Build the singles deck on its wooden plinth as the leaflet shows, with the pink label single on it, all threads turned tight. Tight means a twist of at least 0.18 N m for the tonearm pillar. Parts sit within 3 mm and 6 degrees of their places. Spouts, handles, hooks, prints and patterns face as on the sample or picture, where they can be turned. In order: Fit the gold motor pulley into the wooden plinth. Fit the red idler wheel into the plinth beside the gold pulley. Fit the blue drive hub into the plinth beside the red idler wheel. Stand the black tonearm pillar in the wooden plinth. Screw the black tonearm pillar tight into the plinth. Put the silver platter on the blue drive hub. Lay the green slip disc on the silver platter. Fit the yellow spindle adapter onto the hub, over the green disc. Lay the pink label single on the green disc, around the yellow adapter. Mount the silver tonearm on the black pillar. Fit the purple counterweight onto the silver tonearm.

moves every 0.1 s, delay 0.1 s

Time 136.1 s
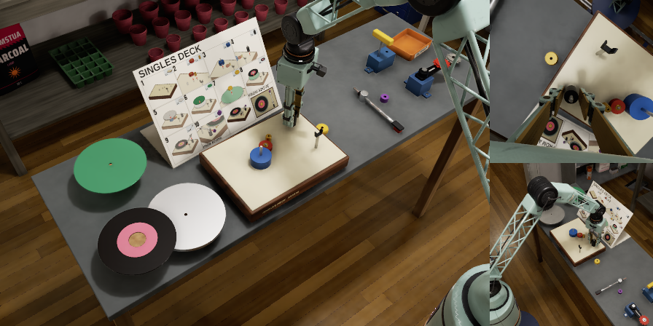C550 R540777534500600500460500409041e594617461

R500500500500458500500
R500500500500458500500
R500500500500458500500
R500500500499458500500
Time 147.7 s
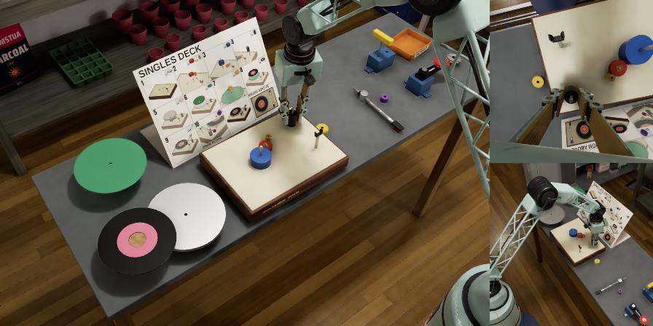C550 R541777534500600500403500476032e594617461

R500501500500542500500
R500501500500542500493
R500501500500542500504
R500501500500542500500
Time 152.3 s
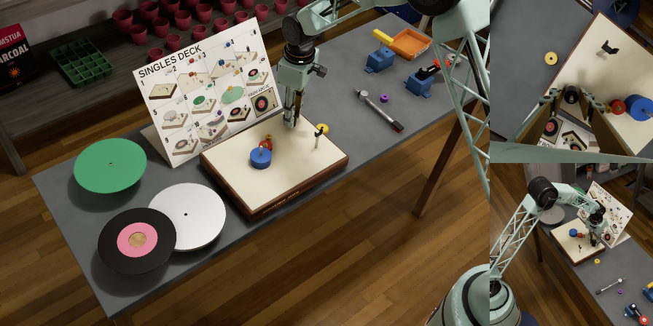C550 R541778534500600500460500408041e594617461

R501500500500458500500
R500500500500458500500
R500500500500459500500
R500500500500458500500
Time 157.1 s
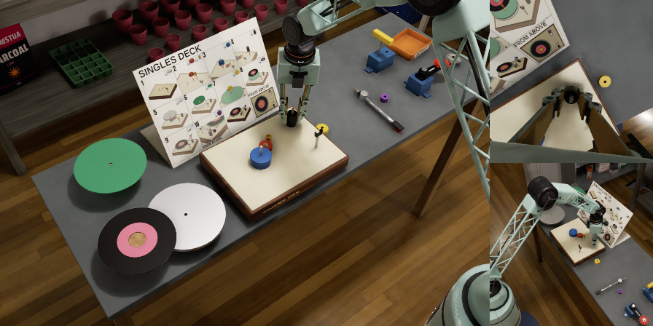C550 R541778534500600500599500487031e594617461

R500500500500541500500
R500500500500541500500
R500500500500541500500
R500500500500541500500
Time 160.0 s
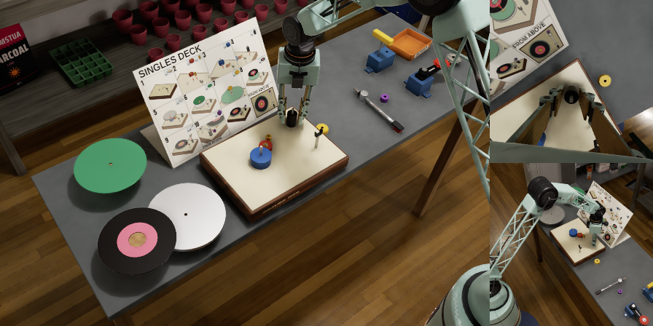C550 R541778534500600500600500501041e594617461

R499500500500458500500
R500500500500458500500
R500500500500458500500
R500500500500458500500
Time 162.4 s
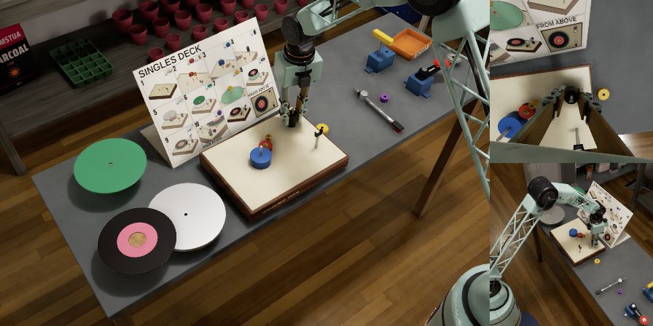C550 R541778534500600500596500527032e593617461

R500501500500545500500
R500501500500544500500
R500501500499545500500
R500501500500544500500
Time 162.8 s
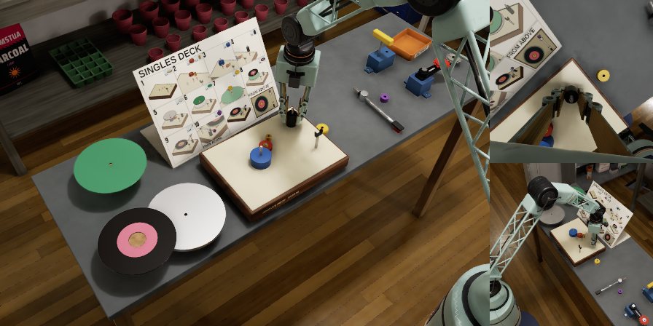C550 R541778534500600500595500470032e593617461

R500501500500545500500
R500501500500542500500
R500500500500530500500
hold
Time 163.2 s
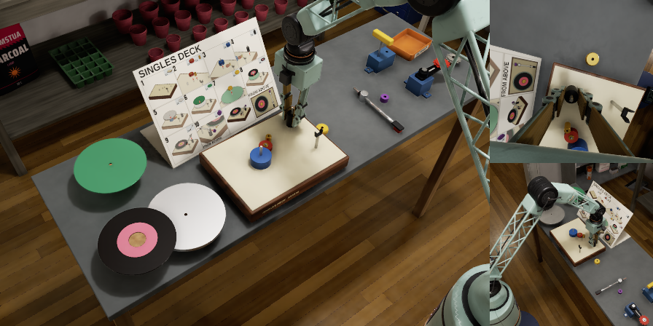C550 R540778534500600500563500422032e593617461

hold
R500501501500504500500
hold
R500501501500504500511
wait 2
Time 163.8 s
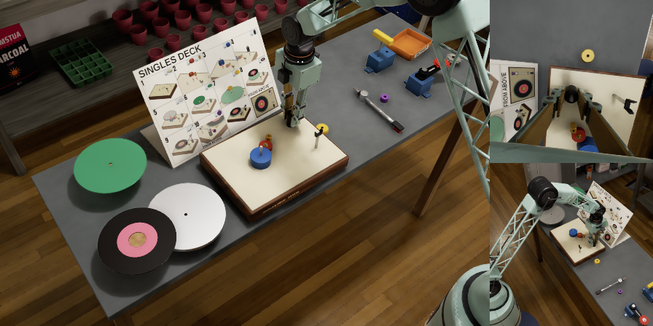C550 R540778534500600500556500417031e593617461

hold
hold
hold
R499493499
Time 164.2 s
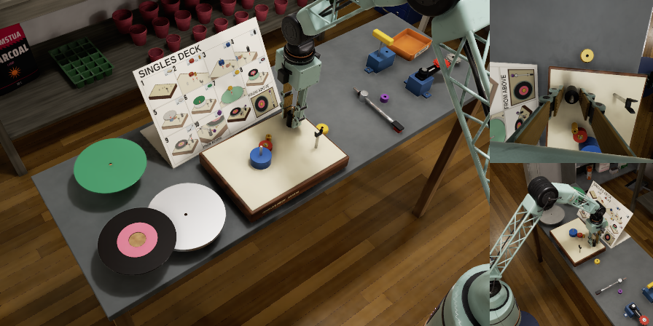C550 R540778534500600500553500415042e593617461

R495485496501500501500
R483478487502499504500
R471477477503498507492
R462479469505499511500
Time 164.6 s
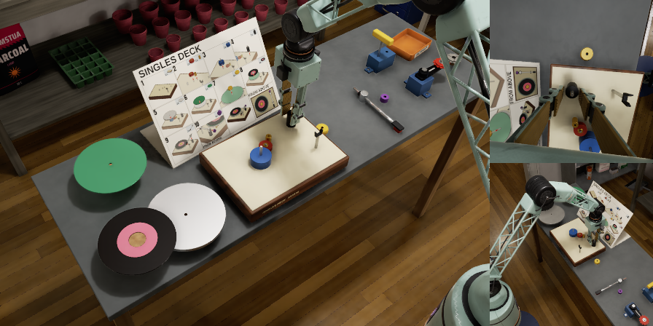C550 R538773532498600501553502415042e594614458

R459482464505501515500
R460486460505503516500
R460489459505504517500
R462491457505504516500
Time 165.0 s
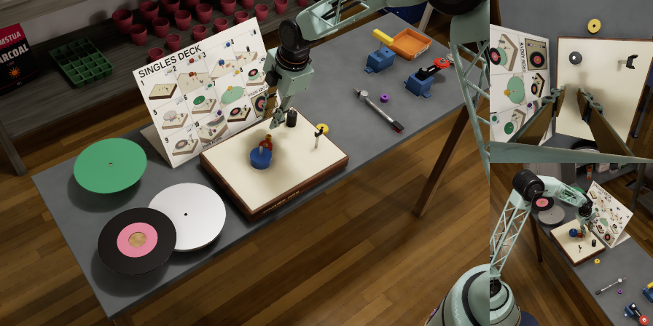C550 R521766518481598510551518416034e595605444

R464493455505504515500
R466496452506504513500
R468497451507504511500
R471499449507503509500
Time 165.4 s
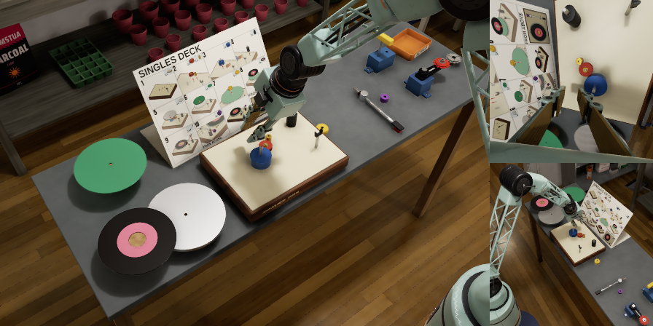C550 R505763500464591521540536416034e595598430

R473500448507503507500
R475501447508502506500
R476500446509502504500
R480503446510502503500
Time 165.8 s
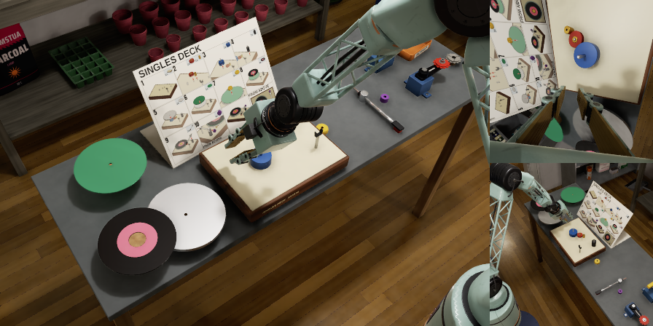C550 R494764480456583534532550419034e588596416

R484506448510502502500
R487507450510501501500
R489507451510501500500
R492508452511501499500
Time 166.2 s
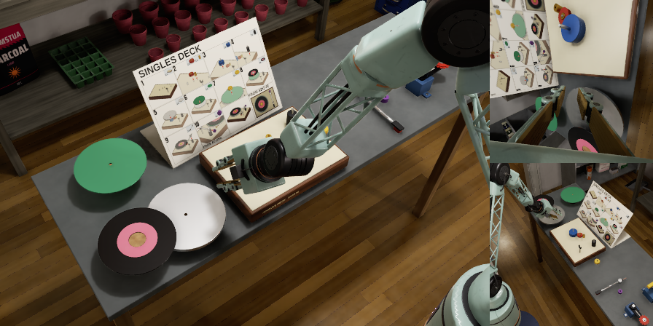C550 R486765458455576548528562427034e578598400

R494509453511500499500
R494510452511499498500
R495511449510498498500
R496512447509497497500
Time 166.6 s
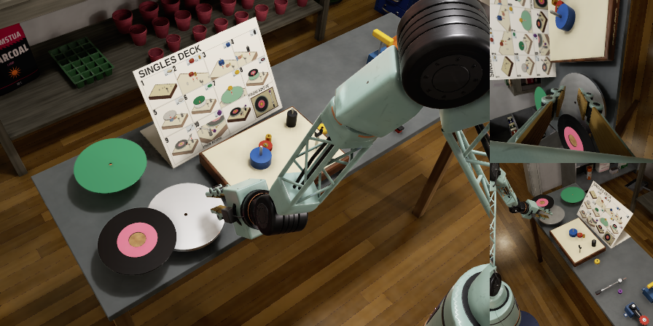C550 R483769439457568559529573438034e566603383

R498513451506496497500
R498512460503495498500
R499510475500496498500
R499506487
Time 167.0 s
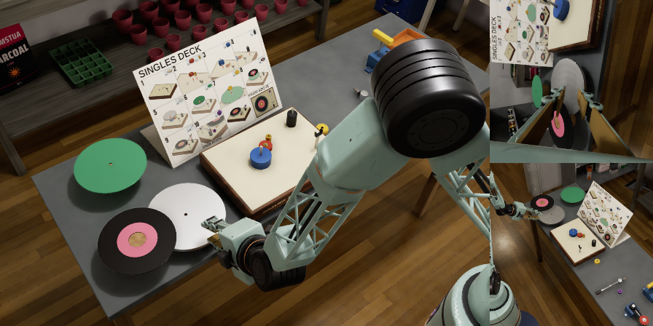C550 R481774419456563564535577447034e558609367

R500503496499499499500
hold
R500501500
hold
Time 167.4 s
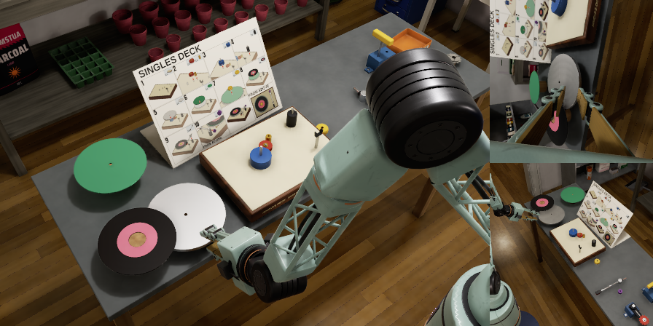C550 R481775415456564563537577448034e557610365

hold
hold
hold
R502506498501500501500
R504512496503500502500
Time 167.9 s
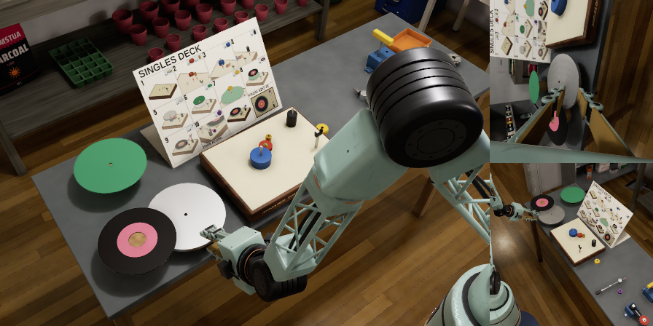C550 R481776415456564563537577448034e557610365

R509516490508500505500
R512515486512500509500
R511516486514500511500
R507518492515500511500
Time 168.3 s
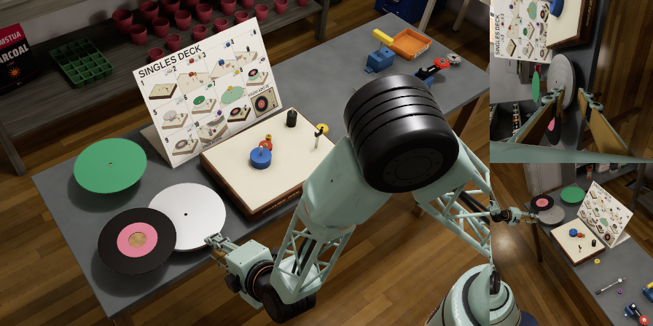C550 R484781412452555568532583455034e548618357

R499517503515501511500
R490513513516501512500
R484510521516501512500
R482508523517500512500
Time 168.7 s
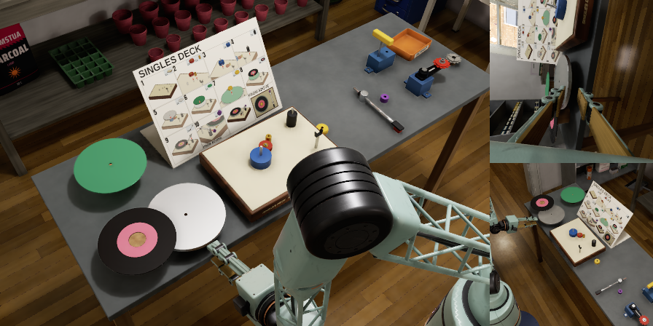C550 R484787412445533577519594473034e530641347

R482505523516500512500
R481505523514500511500
R485503518510499507500
R490502513
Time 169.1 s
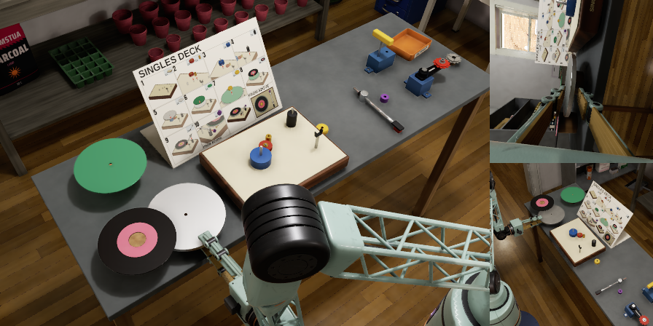C550 R477790421443509582505600492034e514664351

R496500507502499502500
R498500503
hold
R500499501
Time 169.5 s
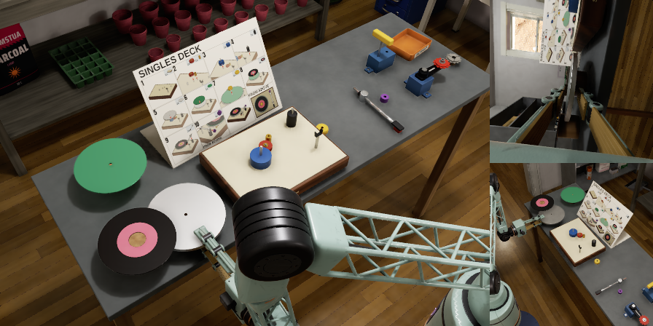C550 R474790425442503582502600497034e511670355

R500500501500500500466
hold
R500500500
hold
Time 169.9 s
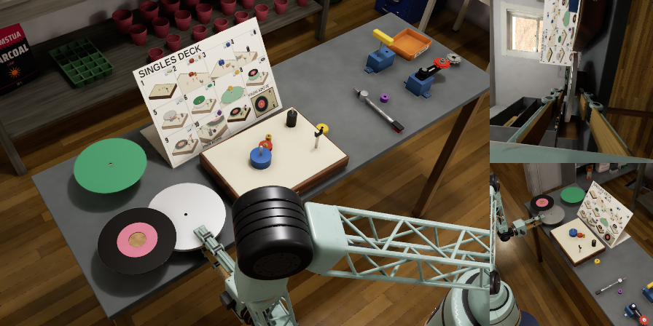C550 R474790425442503582502600497034e511670355

hold
hold
hold
hold
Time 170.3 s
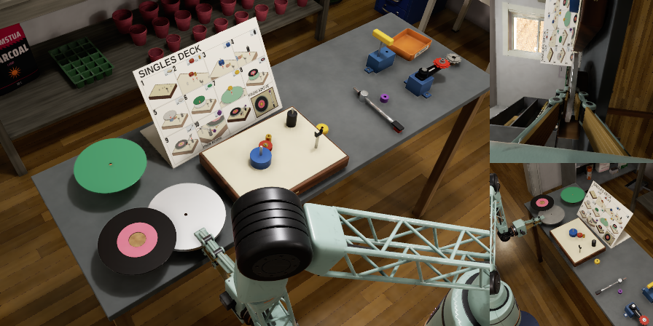C550 R474790425442502582501600498011e511671355

hold
R500500500499500499500
hold
R500499500
R500498500
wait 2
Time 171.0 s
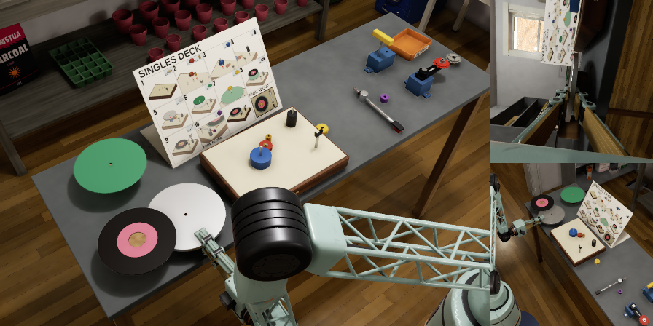C550 R474790425442502582501600498011e511670355

hold
R501498500500500500500
R501497500501500501500
R502497499503500502500
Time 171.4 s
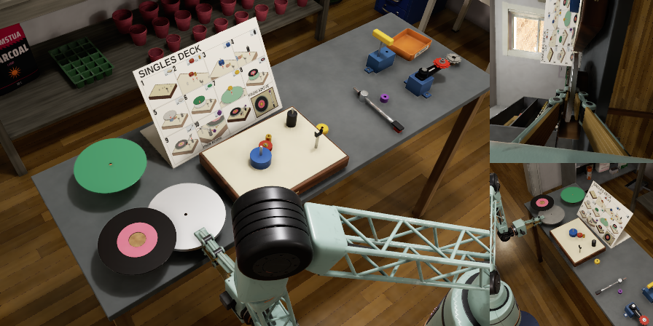C550 R474790425442502581501600498011e511670355

R502497499504500503500
R502497499504501503500
R501497500503501503500
hold
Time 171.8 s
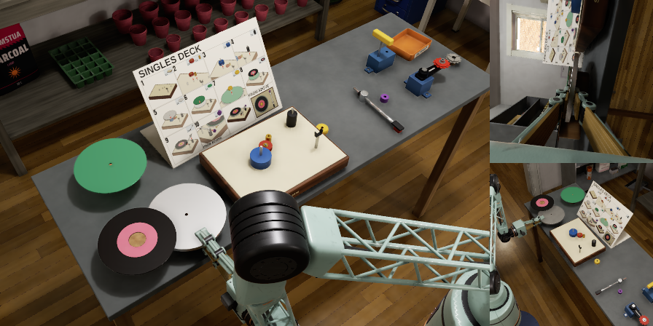C550 R475789425442499582500600501011e510672355

hold
R500497500503500502500
R500497500
hold
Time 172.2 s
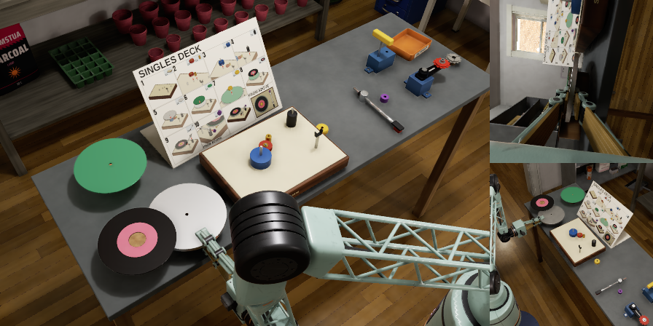C550 R475789425442500582500600501011e510672354

hold
R501495500
R502494499504500503500
R507493495
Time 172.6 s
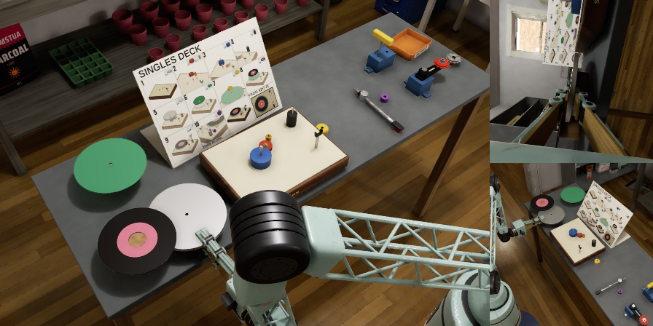C550 R475789425442500582500600500011e510672354

R513494489
R522495480
R529493474
R533494470
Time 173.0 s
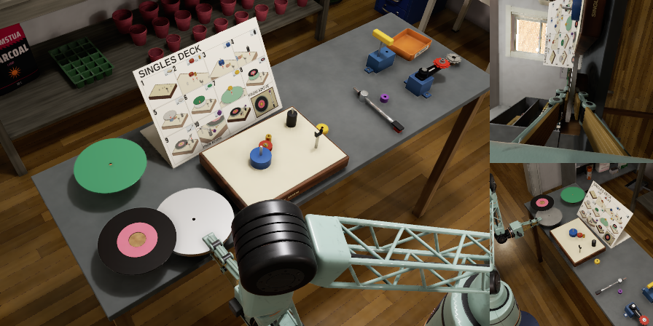C550 R481788419443501582500600499011e512670348

R534495470
R533497470
R533496471
R531493474
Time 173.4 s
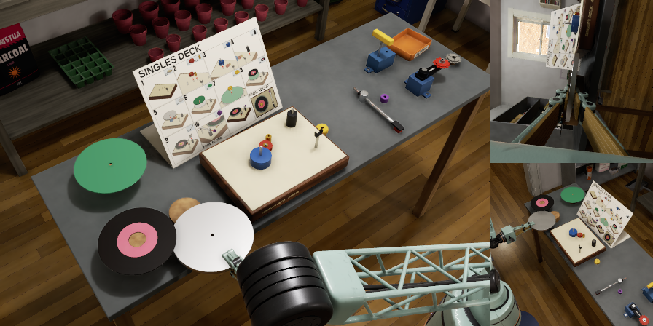C550 R495788406443501582500600499011e515672330

R528489479505502504500
R518476494505507504500
R508463510506512504500
R502456529505514504500
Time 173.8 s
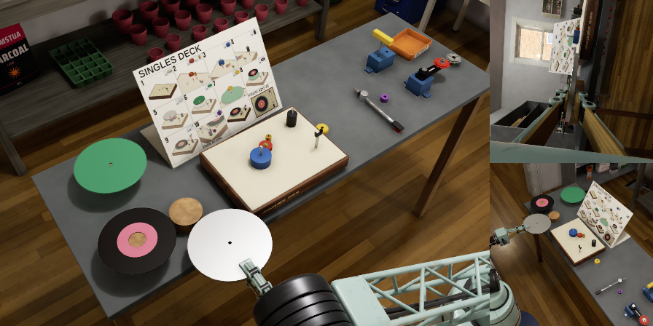C550 R505783399450501587501600499011e522669316

R501457541506513504500
R501467552506513503500
R501477558507513503500
R500484560506513502500
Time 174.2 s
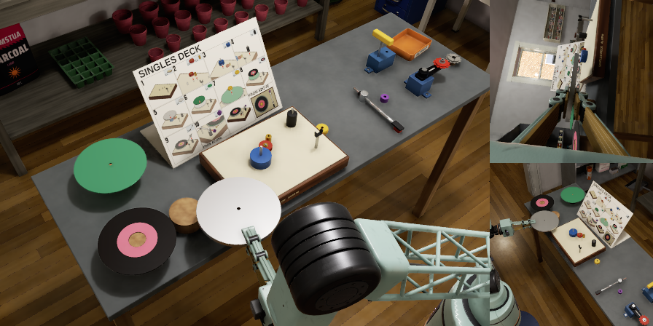C550 R505769417471503596501600498011e527649332

R500486560506512502500
R500487559505512502500
R501487559505512501500
R502489559506512501500
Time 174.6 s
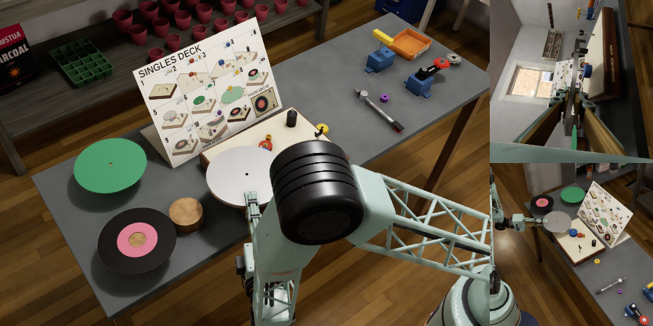C550 R506764442492504600500600496011e526644356

R504492558506512501500
R506499552506512500500
R507504543505511500500
R507504528506506500500
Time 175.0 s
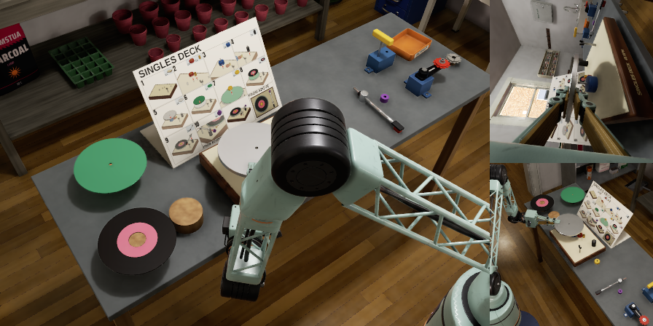C550 R509763464513506599500600494011e526643377

R505502515506502499500
R502499504
R501499501506500499500
hold
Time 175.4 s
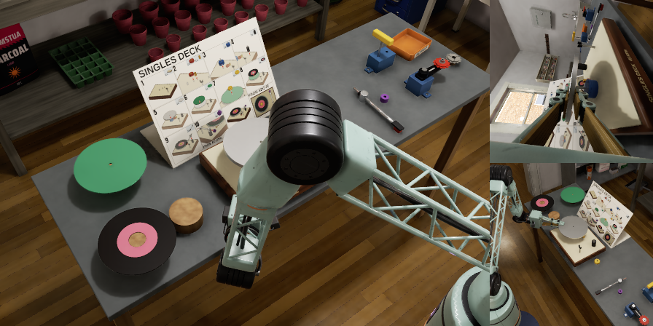C550 R511765470516506598499600494011e525645384

R500497500508501499500
R500496500510500499500
hold
R500497500506499499500
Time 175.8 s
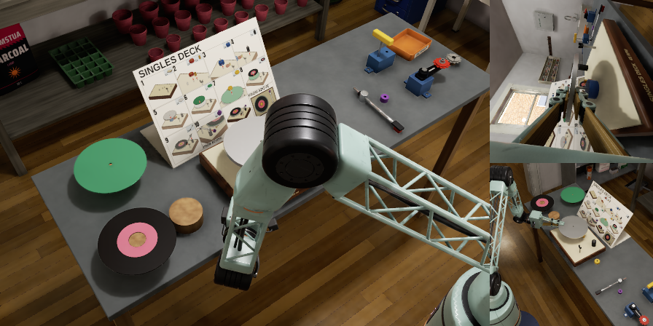C550 R510765470517502598499600498011e523647385

hold
hold
R500497500508501499500
R500497500509501499500
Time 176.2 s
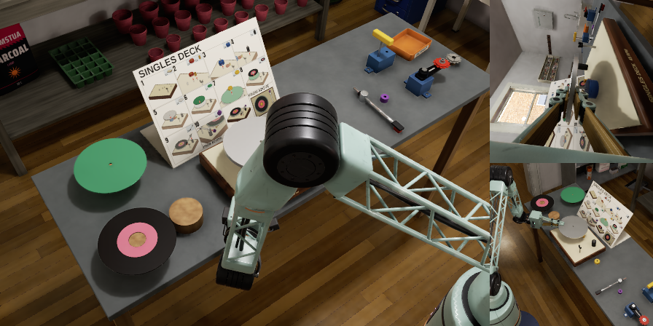C550 R510765470517504599500600496011e523647385

hold
hold
hold
hold
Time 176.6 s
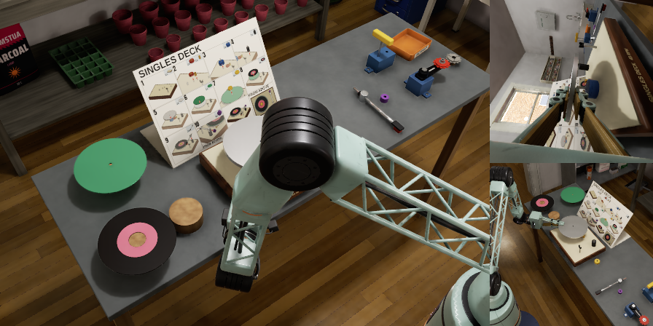C550 R510765470517502599500600498011e522649385

R501495501
R501495501507500499500
R502495501507499499500
hold
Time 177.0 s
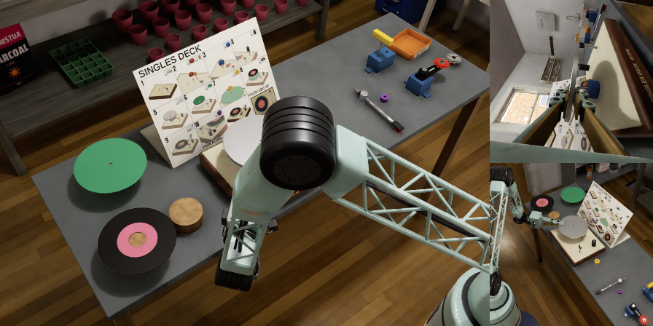C550 R511765471517501599500600499011e522649385

R500497500
hold
R500498500
R501500499505499500500
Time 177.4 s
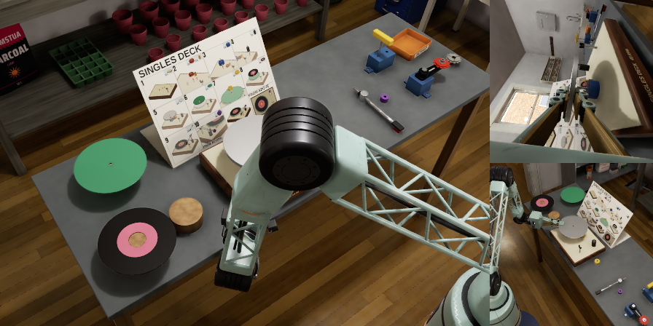C550 R510765470517501598500600499011e522649385

R501501499
R500499499505501499500
hold
hold
